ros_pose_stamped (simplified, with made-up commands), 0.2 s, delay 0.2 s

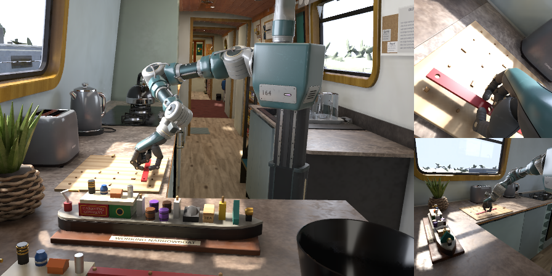R 398 -309 29, 0 0 -100, 64 -77 0, 5, tips 18 33 106, 18 62 107, 6 44 64, -9 40 58, -21 41 52. Base. Camera 1281 546 419, -80 -56 -21, -58 82 4
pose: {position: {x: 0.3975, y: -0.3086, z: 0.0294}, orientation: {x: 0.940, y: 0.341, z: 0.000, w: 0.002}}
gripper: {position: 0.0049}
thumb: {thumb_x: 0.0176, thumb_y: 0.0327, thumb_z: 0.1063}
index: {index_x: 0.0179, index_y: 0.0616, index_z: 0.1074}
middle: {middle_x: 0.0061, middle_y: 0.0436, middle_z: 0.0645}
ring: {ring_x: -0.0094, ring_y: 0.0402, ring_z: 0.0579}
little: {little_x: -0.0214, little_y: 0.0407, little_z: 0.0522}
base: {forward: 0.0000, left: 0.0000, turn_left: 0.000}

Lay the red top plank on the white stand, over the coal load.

pose: {position: {x: 0.4622, y: -0.2159, z: 0.0548}, orientation: {x: 0.860, y: 0.511, z: 0.002, w: 0.004}}
gripper: {position: 0.0000}
thumb: {thumb_x: 0.0179, thumb_y: 0.0397, thumb_z: 0.1030}
index: {index_x: 0.0191, index_y: 0.0548, index_z: 0.1041}
middle: {middle_x: 0.0061, middle_y: 0.0446, middle_z: 0.0632}
ring: {ring_x: -0.0100, ring_y: 0.0430, ring_z: 0.0555}
little: {little_x: -0.0214, little_y: 0.0415, little_z: 0.0506}
base: {forward: -0.0001, left: 0.0000, turn_left: 0.000}
